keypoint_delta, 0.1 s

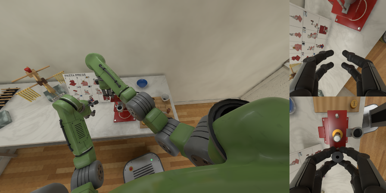R -236 529 412, 0 100 0, 9 0 -100, 8, tips 19 -12 146, 18 12 146, -18 7 146, -18 -8 145. L -366 576 314, -17 89 42, 39 45 -80, 21, tips 18 19 147, 18 -18 146, -18 -18 146, -18 18 146. Base. Camera 836, 0 81 59, 100 0 0

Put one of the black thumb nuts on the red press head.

R502500500500500492498500508t499507497i500492497m500492496r500507497 L500500500502502497498498504t500499500i500500500m500500500r500500500 B500500500
